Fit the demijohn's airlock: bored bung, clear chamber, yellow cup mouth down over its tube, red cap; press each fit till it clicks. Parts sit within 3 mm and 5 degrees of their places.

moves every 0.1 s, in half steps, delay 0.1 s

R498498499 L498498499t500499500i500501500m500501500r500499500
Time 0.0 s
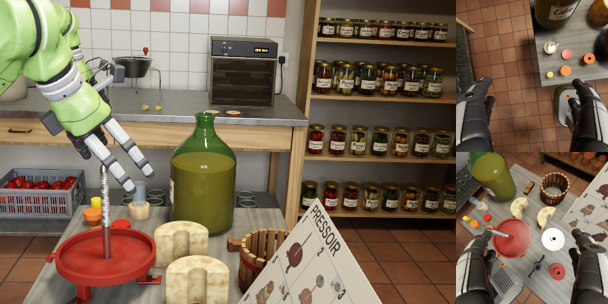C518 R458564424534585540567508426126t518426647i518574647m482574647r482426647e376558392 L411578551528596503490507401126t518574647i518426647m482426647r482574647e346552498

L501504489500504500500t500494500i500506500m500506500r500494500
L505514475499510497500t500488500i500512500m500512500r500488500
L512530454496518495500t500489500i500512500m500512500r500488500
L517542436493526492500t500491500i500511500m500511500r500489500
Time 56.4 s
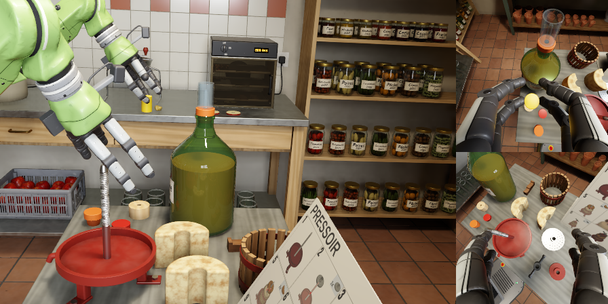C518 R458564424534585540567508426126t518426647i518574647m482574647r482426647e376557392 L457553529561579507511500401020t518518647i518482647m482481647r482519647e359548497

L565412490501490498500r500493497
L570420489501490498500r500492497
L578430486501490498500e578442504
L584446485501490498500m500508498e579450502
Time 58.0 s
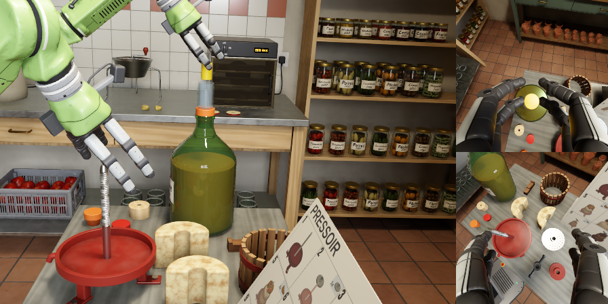C518 R458564424534585540567508426126t518426647i518574647m482574647r482426647e375557392 L493533524559579515524501403020t518518647i518482647m482481647r482519647e392524499

L498516499r500491497
L497516498
L497518498
L498518499m500510497r500490497
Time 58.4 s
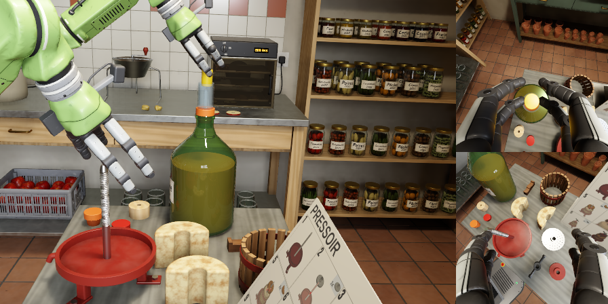C518 R458564424534585540567508426126t518426647i518574647m482574647r482426647e375557392 L493537525560579515524500403020t518518647i518482647m482481647r482519647e391527499

L498516499
L498508499
hold
hold
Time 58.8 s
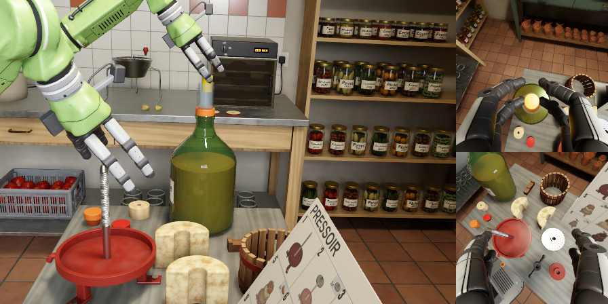C518 R458564424534585540567508426126t518426647i518574647m482574647r482426647e375557392 L493540525560579515524500403020t518518647i518482647m482481647r482519647e390529499

hold
hold
Lr500490496
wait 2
L497496498t500506500i500495500m500505497r500496497
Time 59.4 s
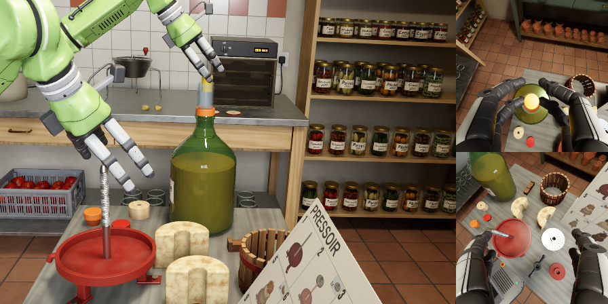C518 R458564424534585540567508426126t518426647i518574647m482574647r482426647e375557392 L493540525560579515524500403020t518518647i518482647m482481647r482519646e390529499

Lt500512500i500489500m500498498r500503498
Lt500516500i500484500m500490498r500511499
Lt500512500i500487500m500486499r500514500
Lt500507500m500486501r500513501
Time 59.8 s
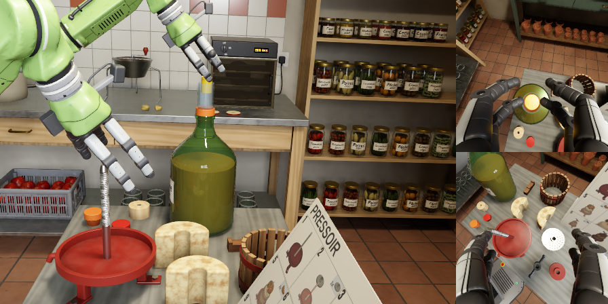C518 R458564424534585540567508426126t518426647i518574647m482574647r482426647e375557392 L493540525560579515524500403046t518532647i518470647m482476645r482525645e390529499

Lr500508501
Lr500504501
Lm500498501
hold
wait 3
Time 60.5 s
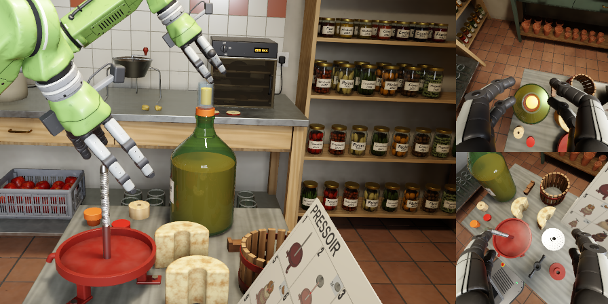C518 R458564424534585540567508426126t518426647i518574647m482574647r482426647e375557392 L493540525560579515524500403055t518536647i518465647m482464647r482536646e390529499

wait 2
L487486495t500502500i500497500m500498500r500503500
L476474494
L465478490i500498500r500502500
L456492489500502500500
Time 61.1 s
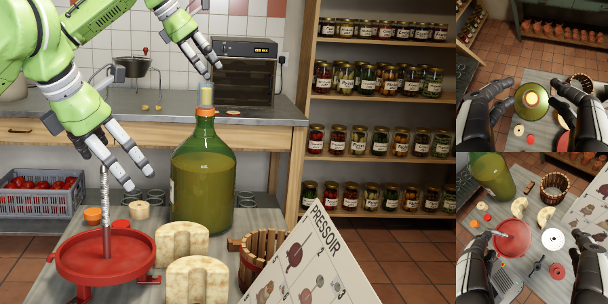C518 R458564424534585540567508426126t518426647i518574647m482574647r482426647e375557392 L490537524560579515524500403059t518537647i518462647m482463647r482538646e389528499

L442516486499506502500
L426536484499510502500
Re503498499 L418554482499512502500e432562490
L417566481499512502500
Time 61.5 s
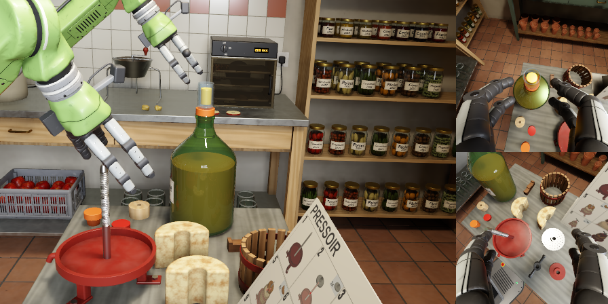C518 R458564424534585540567508426126t518426647i518574647m482574647r482426647e375557392 L478541521560579512519500402059t518538647i518462647m482462647r482538646e380534497

L422576484499514502500
L428582485501516503500
L437590486501516503500
L445596488499516502500
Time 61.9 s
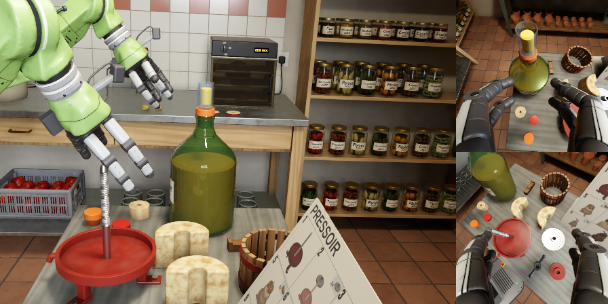C518 R458564424534585540567508426126t518426647i518574647m482574647r482426647e375557392 L462557518561579506509501400059t518538647i518462647m482462647r482538646e364547494

L453598490499516502500
L459600491499516502500
L465602490499514502500
L469604490499514502500
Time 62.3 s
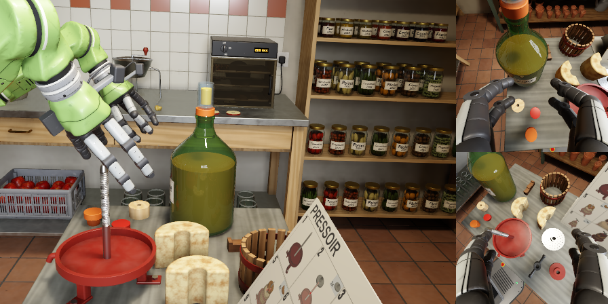C518 R458564424534585540567508426126t518426647i518574647m482574647r482426647e376557392 L453578516560580499498500400059t518538647i518462647m482462647r482538646e350557491

L472606489501514503500
L474604490502512501500
L474602490500510500500
L472602489500510500500
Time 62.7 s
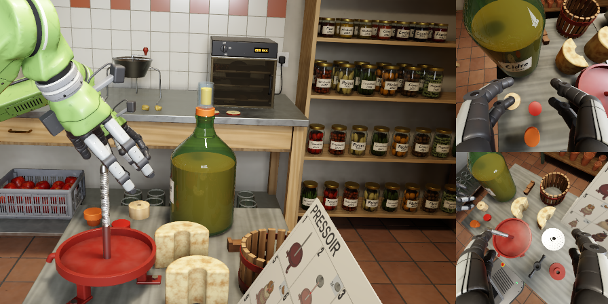C518 R458564424534585540567508426126t518426647i518574647m482574647r482426647e376557392 L448600513559580493488500401059t518538647i518462647m482462647r482538646e342563488

L473598487500508500500
L473588487500506500500
L478566490
L483542493
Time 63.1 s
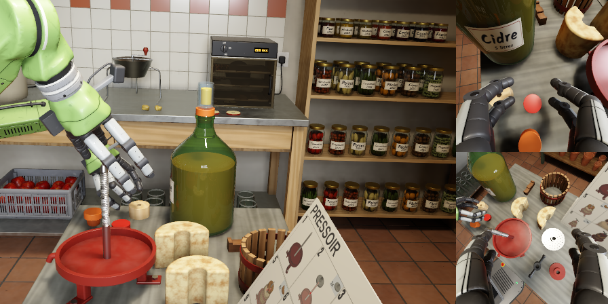C518 R458564424534585540567508426126t518426647i518574647m482574647r482426647e376557392 L443620511558581490483500401059t518538647i518462647m482462647r482538646e336568486

L491520495500500500500
L495506497
hold
hold
hold
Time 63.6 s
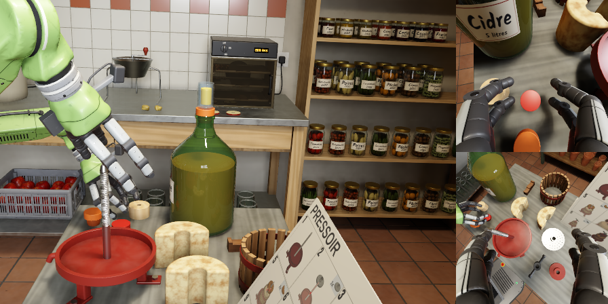C518 R458564424534585540567508426126t518426647i518574647m482574647r482426647e376557392 L441624510558581490483500401059t518538647i518462647m482462647r482538646e334569485

hold
L500498500
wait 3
L499514502
L499530502
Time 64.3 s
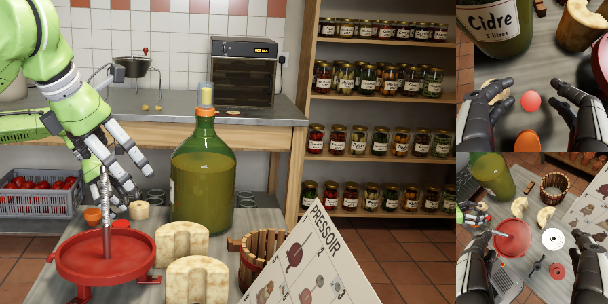C518 R458564424534585540567508426126t518426647i518574647m482574647r482426647e376557392 L441624510558581490483500401059t518538647i518462647m482462647r482538646e335569485

L497542501
L498542499t500497500i500503500m500503500r500497500
L498536499t500492500i500508500m500508500r500492500
L498524499t500498500i500502500m500502500r500498500
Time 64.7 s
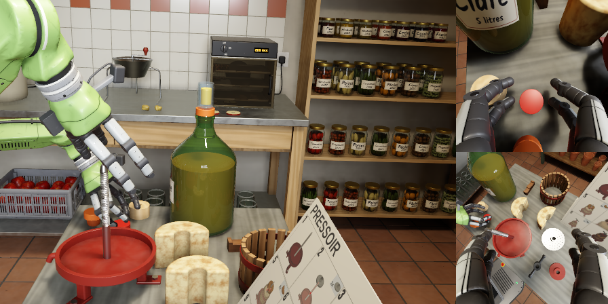C518 R458564424534585540567508426126t518426647i518574647m482574647r482426647e376557392 L441632511558581490483500401058t518537647i518463647m482463647r482537646e335571485

L497512501t500490498i500514497m500514497r500486497
Lt500498500i500502500m500502500r500498500
Lt500495500i500504500m500504500r500496500
Lt500496499i500507499m500508499r500492499
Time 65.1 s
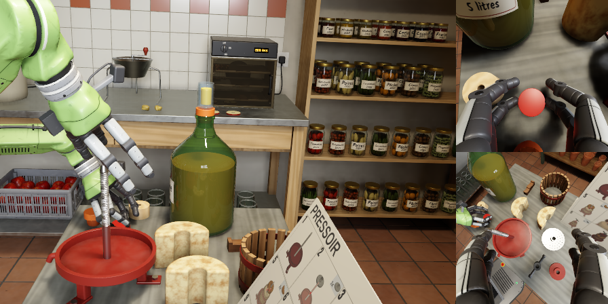C518 R458564424534585540567508426126t518426647i518574647m482574647r482426647e376557392 L442635511558581490483500401039t518528646i518473645m482470646r482530646e336571485

Lt500483495i500525492m500526492r500474492
Lt500474490i500537483m500540483r500460483
Lt500481493i500527488m500537485r500464485
L497498496t500514505i500480508m500503501r500497501
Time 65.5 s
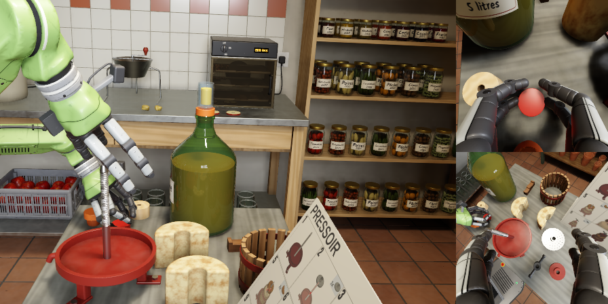C518 R458564424534585540567508426126t518426647i518574647m482574647r482426647e376557392 L442635511558581490483500401002t518512641i518494639m482471646r482528646e336571485

L497490496m500504501
L498476499
L500454500m500507500r500495500
L500440500i500497500m500507499r500493499
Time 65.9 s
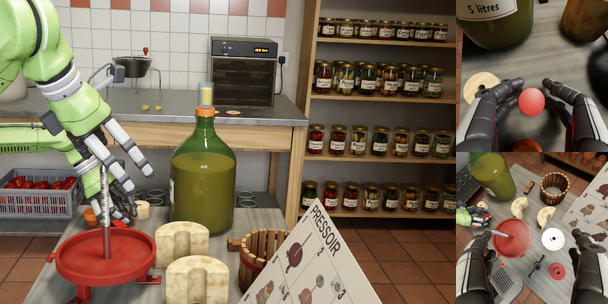C518 R458564424534585540567508426126t518426647i518574647m482574647r482426647e376557392 L441633511558581490483500401032t518525646i518477646m482470647r482530647e335571485

L498444499m500508499
L498458499r500492499
L498476499m500509498r500491498
Lr500490498
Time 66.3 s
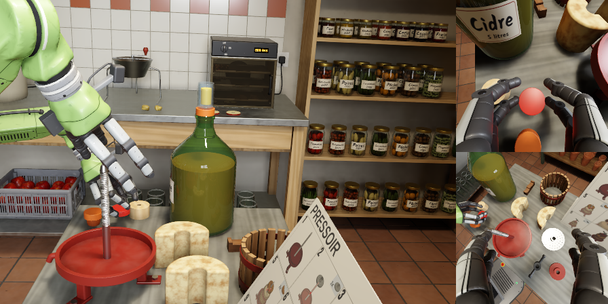C518 R458564424534585540567508426126t518426647i518574647m482574647r482426647e376557392 L441623511558581490483500401036t518526646i518474647m482471648r482530648e335569485

Lm500510497r500489498
hold
Lm500511497r500488497
Lr500487497
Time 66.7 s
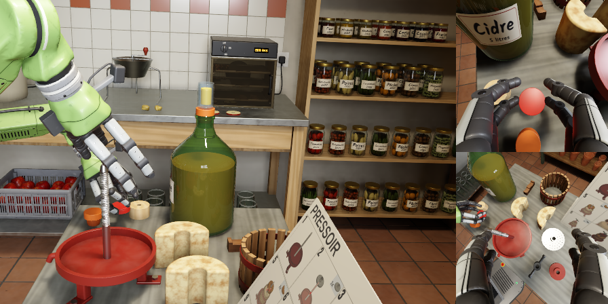C518 R458564424534585540567508426126t518426647i518574647m482574647r482426647e376557392 L442622511558581490483500401036t518526646i518474646m482471647r482530648e335568485

L500492500
L506478501m500512497r500486497
L514456503500498500500r500486496
L522428505500496500500m500513496r500485496
L527408508500492500500m500514496r500485496
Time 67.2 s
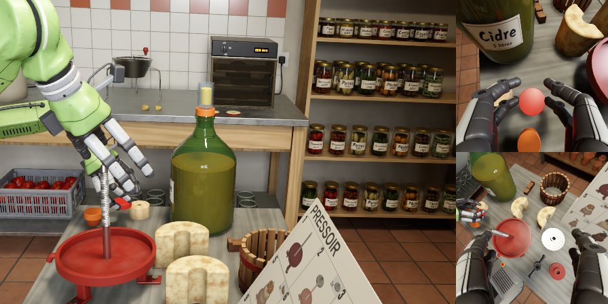C518 R458564424534585540567508426126t518426647i518574647m482574647r482426647e376557392 L443618511558581490483500401036t518526646i518474646m482471647r482529647e336568486

L531396510500490500500r500484496
L532390513500490500500m500515496
L531390515500490500500m500516496
L530388516502488501500r500483495
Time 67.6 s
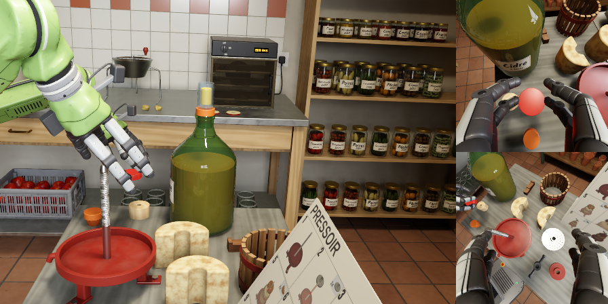C518 R458564424534585540567508426126t518426647i518574647m482574647r482426647e376557392 L450597513559581494490500401036t518526646i518474646m482471647r482529647e343563488

L531390515501486503500m500517495
L531388515500486500500r500482495
L529390514500486500500m500518495r500482495
L529390514500484500500m500519495r500481495e561452518
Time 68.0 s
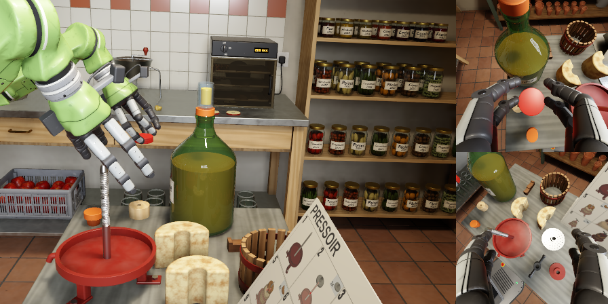C518 R458564424534585540567508426126t518426647i518574647m482574647r482426647e375557392 L456574517559581500499500400036t518526646i518474646m482471647r482529647e353554492

Re500500500 L534390512500484500500e567448519
L539392512500486500500m500520494r500480494
L546394512500486500500
L554402509500486500500m500521494
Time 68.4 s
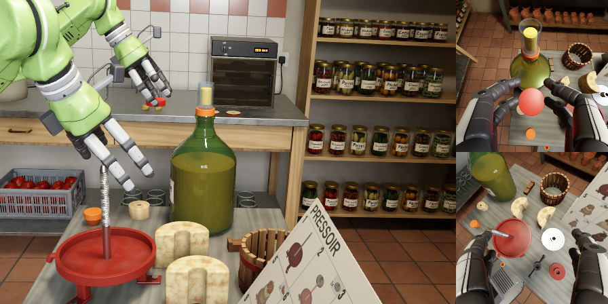C518 R458564424534585540567508426126t518426647i518574647m482574647r482426647e375557392 L464552520558581506510500401036t518526646i518474646m482471647r482529647e366543496

L566418509501486498500r500479494
L577444510501488498500m500522494
L585476508501490498500r500478493
L581500506501492498500m500523493
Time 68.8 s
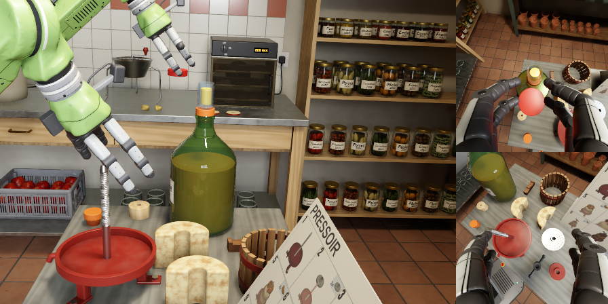C518 R458564424534585540567508426126t518426647i518574647m482574647r482426647e375557392 L478535523557581511520500402036t518526646i518474646m482471647r482529647e381529498

L563514503r500477493
L538514501502496497500m500524493
L516510500
Lm500525492r500476492
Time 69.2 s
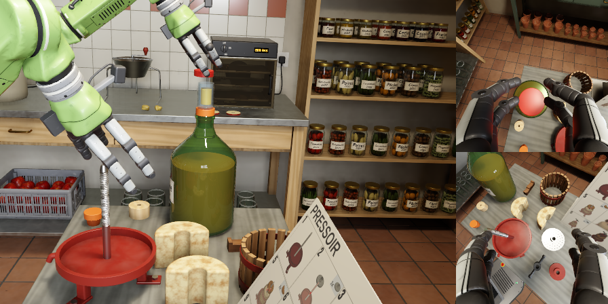C518 R458564424534585540567508426126t518426647i518574647m482574647r482426647e375557392 L492536524556582514524500403036t518526646i518474646m482471647r482528647e391524499

hold
Lm500526492r500475492
hold
hold
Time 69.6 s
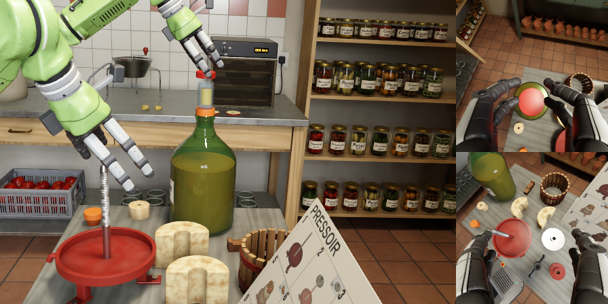C518 R458564424534585540567508426126t518426647i518574647m482574647r482426647e375557392 L492537524557581515525500403036t518526646i518474646m482471647r482528647e391524499

Lm500527492r500474492
L497500496
Lm500528491r500473491
hold
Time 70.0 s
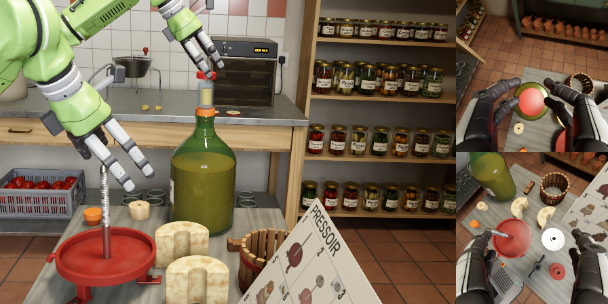C518 R458564424534585540567508426126t518426647i518574647m482574647r482426647e375557392 L492537524557581515525500403036t518526646i518474646m482471647r482529647e391524499

Lr500472491
Lm500529490
L497504501r500472490
L497512501r500471490
L497518501m500530489
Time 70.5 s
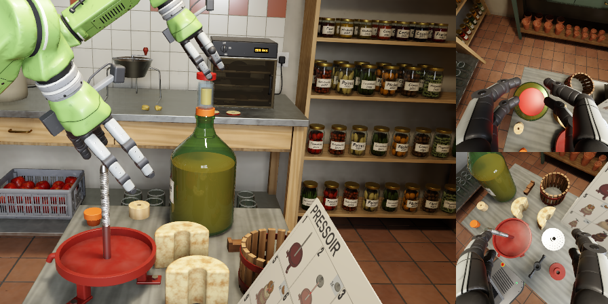C518 R458564424534585540567508426126t518426647i518574647m482574647r482426647e375557392 L492538524557581515525500403036t518526646i518474646m482472647r482529647e391525499

L497520501r500470490
L498518499
L497518498m500531489r500470489
L497520498r500469489
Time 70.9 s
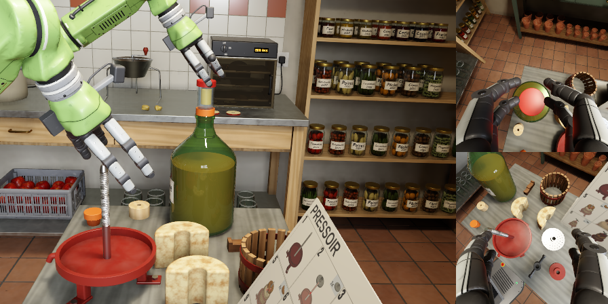C518 R458564424534585540567508426126t518426647i518574647m482574647r482426647e375557392 L493543525557581515525500403036t518526646i518474646m482472647r482529647e390527499

L497524498
L498522499m500532488r500468489
hold
Lm500533488r500468488
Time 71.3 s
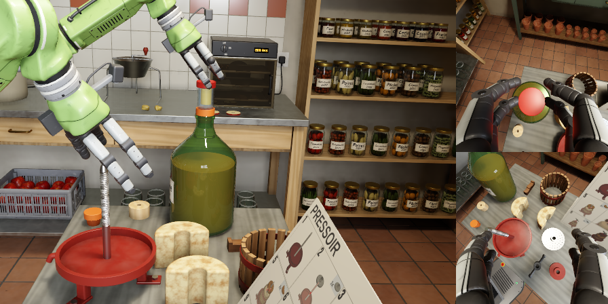C518 R458564423534585540567508426126t518426647i518574647m482574647r482426647e375557392 L492543525558580515525500403036t518526646i518474646m482472647r482529647e390528499

Lr500467488
hold
L498514499m500534487
L498508499r500466488
L498500499
L497496501r500465487
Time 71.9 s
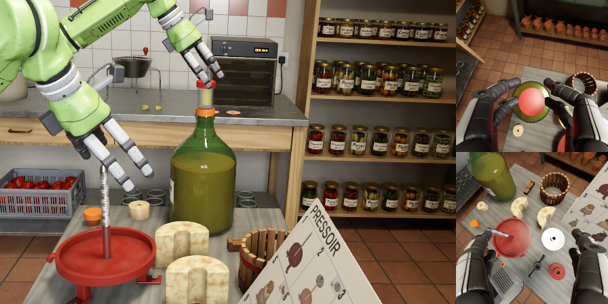C518 R458564423534585540567508426126t518426647i518574647m482574647r482426647e375557392 L493543525557581515525500403036t518526646i518474646m482472647r482529647e390528499

L497494501m500535486
L497496498
Lm500535486r500464486
hold
Lm500536486
Lm500536485r500463485
